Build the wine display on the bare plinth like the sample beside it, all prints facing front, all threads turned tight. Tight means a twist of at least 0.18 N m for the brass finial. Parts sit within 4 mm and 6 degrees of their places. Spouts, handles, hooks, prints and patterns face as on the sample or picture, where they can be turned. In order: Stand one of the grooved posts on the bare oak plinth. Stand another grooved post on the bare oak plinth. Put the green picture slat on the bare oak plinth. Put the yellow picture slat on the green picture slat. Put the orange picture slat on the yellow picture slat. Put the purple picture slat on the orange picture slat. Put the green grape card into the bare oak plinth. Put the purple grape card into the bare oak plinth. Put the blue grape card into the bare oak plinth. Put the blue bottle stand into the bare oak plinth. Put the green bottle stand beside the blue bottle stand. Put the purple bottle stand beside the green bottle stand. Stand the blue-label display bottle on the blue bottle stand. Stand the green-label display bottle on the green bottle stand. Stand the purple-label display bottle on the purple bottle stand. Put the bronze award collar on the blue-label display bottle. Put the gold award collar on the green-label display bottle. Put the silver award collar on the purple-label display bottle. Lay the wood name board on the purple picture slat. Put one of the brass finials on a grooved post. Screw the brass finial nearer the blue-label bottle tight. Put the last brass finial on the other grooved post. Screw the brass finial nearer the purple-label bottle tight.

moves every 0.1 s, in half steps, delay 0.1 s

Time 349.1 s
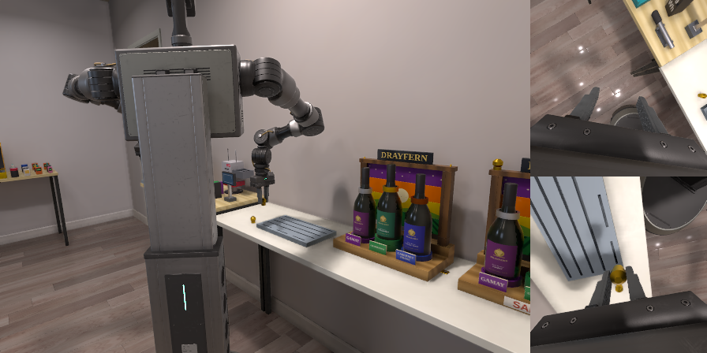C511 R501598606500600501423500437026e556505593 L363561634503594534600500492066e309468593

R589450447e586446450
R589450447
R589450447
R586450447
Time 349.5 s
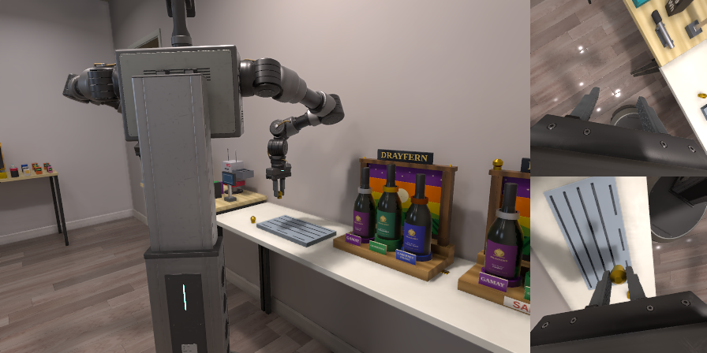C511 R520587596500600501423500437026e574495581 L363561634503594534600500492066e309468593

R588450445
R588452448
R586452450 L499500499
R586450450
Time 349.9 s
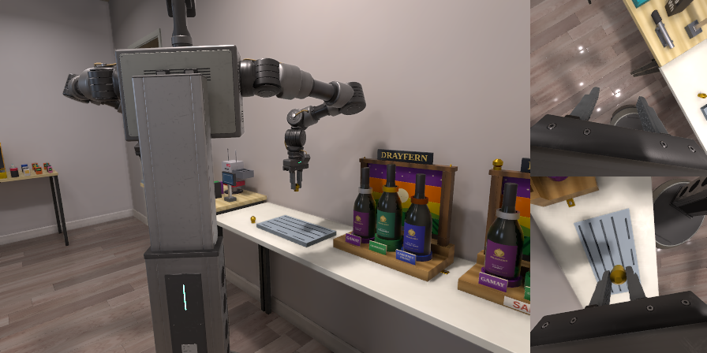C511 R536578586500600500423500437026e588485560 L363561634503594534600500492066e309468593

R588448448
R588450445
R589450447
R589450447
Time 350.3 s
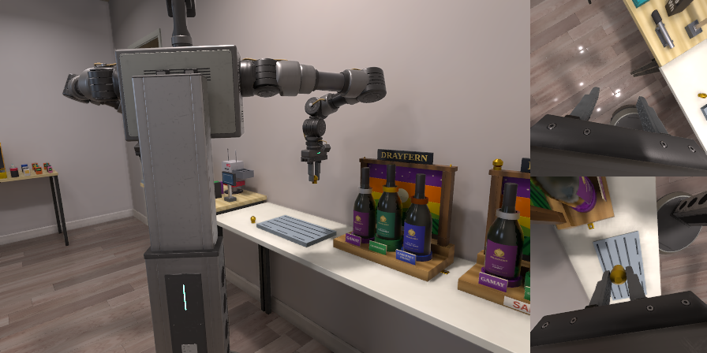C511 R556566573500600500423500437026e596475534 L363561634503594534600500492066e309468593

R586450450
R585452448
R586452447e489456398
R588450448e483440413
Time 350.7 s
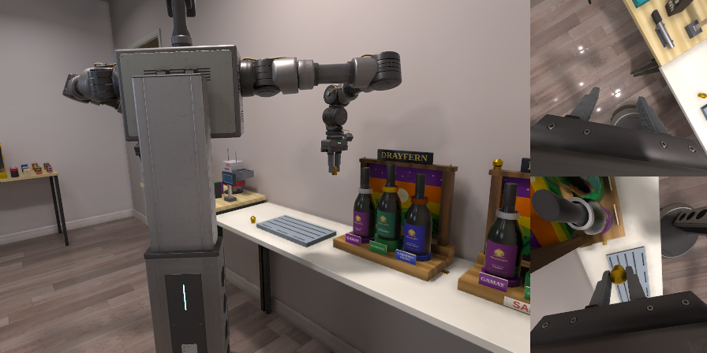C511 R574556562499600500423500437026e596467510 L363561634503594534600500492066e309468593

R588450448e479428423
R588450448e474424440
R586450450e473434444
R591452448e473442455
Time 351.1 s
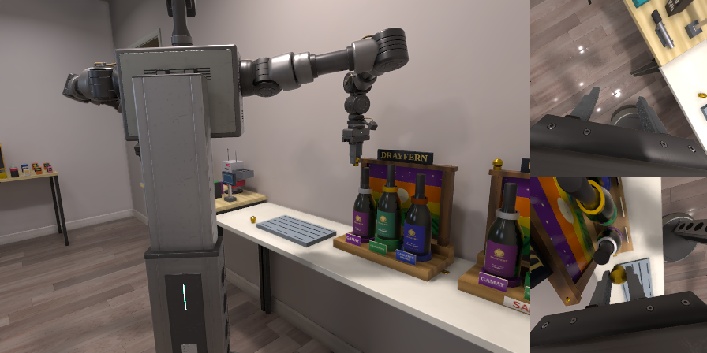C511 R590547552499600500423500437026e591452496 L363561634503594534600500492066e309468593

R591456448e475446465
R590462445
R593466445
R595472444499500499500
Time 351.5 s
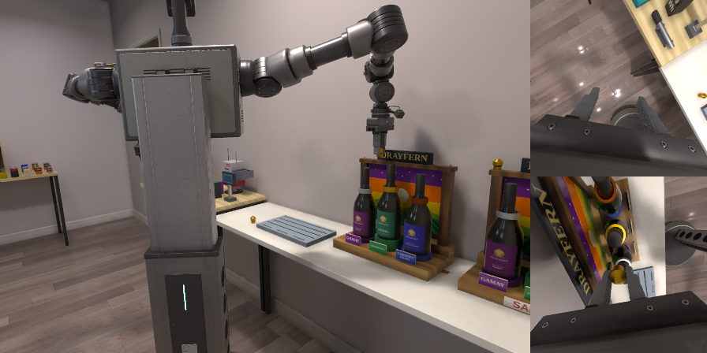C511 R612537540499600500423500437026e587443490 L363561634503594534600500492066e309468593

R593476445
R595478444
R595478444
R596478442
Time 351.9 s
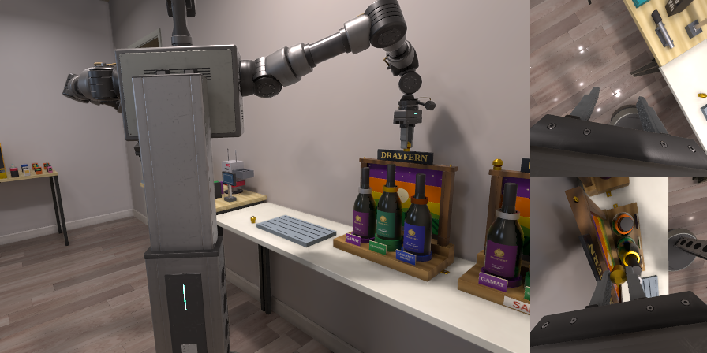C511 R631533528499600500423500437026e586440492 L363561634503594534600500492066e309468593

R595480444
R589484447
R577494454
R554512469
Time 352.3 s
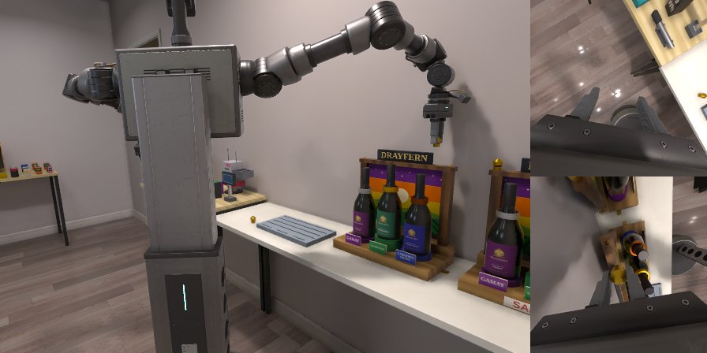C511 R649529517499600500423500436026e590443502 L363561634503594534600500492066e309468593

R529530484
R511534494
R501528499
R497516500
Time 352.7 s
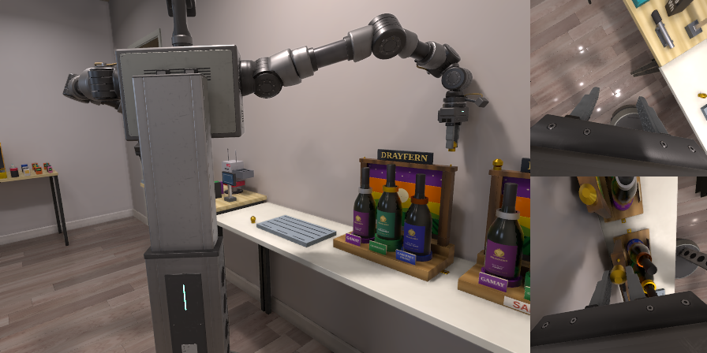C511 R654535515500600500423500436026e592448505 L363561634502594534600500492066e309467593

hold
hold
hold
hold
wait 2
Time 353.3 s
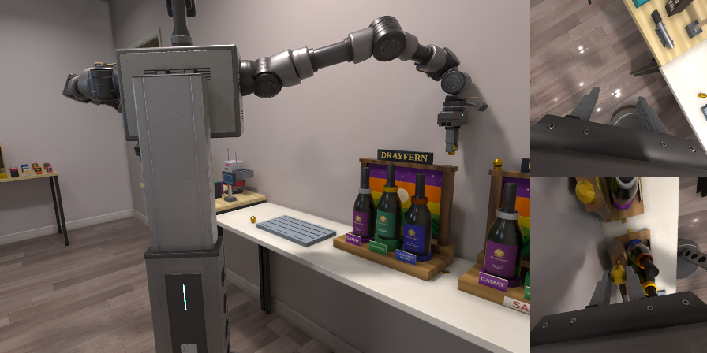C511 R653536515500600500423500437026e592448505 L363561634502594534600500492066e309468593

hold
R500514497
R500530497
R500534497
R501528499
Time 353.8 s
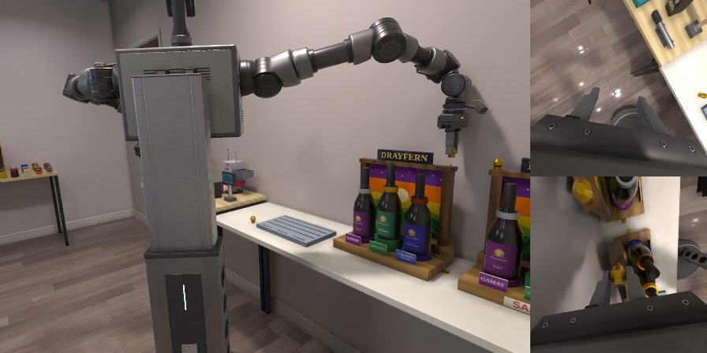C511 R653540514500600500423500437026e593451504 L363561634503594534600500492066e309468593

R500522500
R499514501
R499508499
R499504499
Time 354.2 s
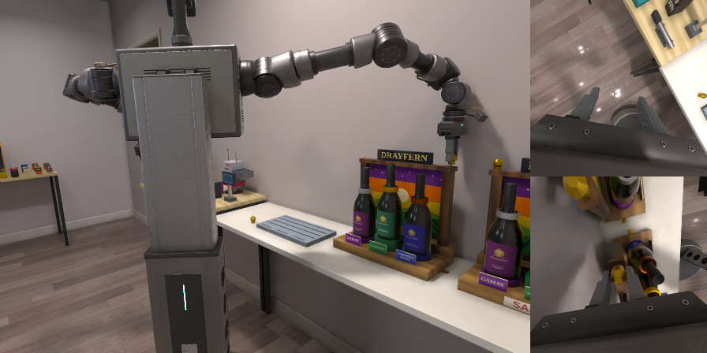C511 R653545514500600500423500436026e594453504 L363561634503594534600500492066e309467593

hold
hold
R500500500
hold
R499500499500502500492
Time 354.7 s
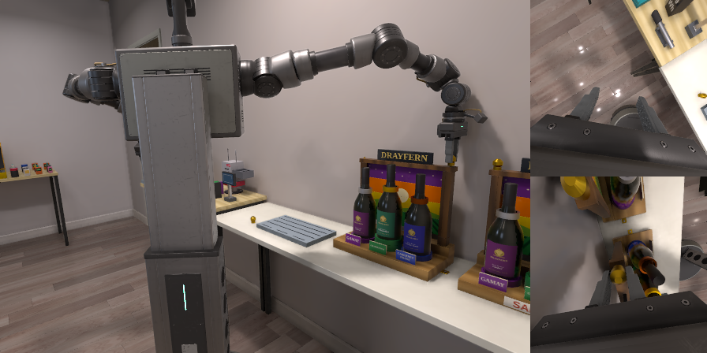C511 R653545514500600500423500436026e594454504 L363561634502594534600500492066e309468593

R499500499500514500500
R499500499500532500500
R500500500500562500500
R500500500500590500500
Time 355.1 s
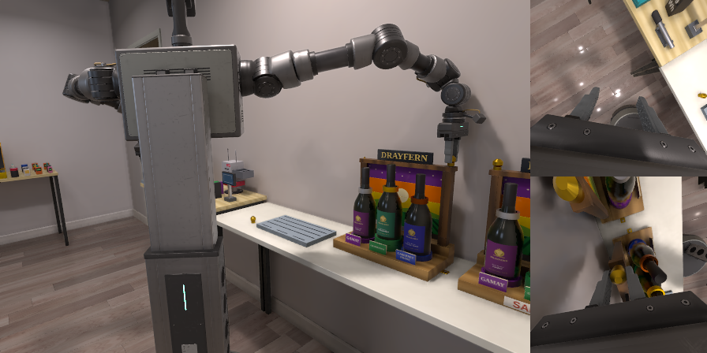C511 R653545514500600500410500457025e594455504 L363561634503594534600500492066e309467593

R500500500500604500500
R500500500500608500500
R500500500500608500500
R500500500500610500500e501512499
